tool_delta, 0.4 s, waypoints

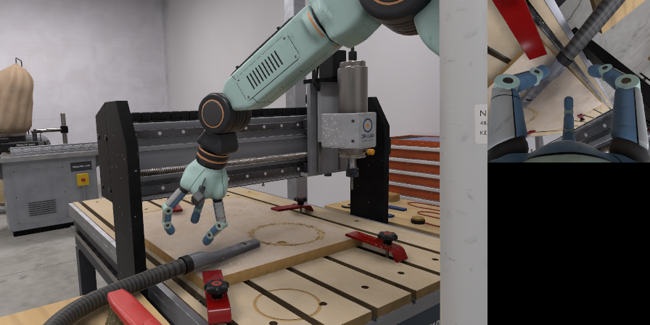R -114 235 798, -32 92 24, -78 -40 48, 68, tips 0 -42 146, 36 21 147, -36 21 147. Camera 359, 0 13 99, 100 3 0

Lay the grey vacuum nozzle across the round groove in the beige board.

R513500524502506524499t500499500i500500500m500500500
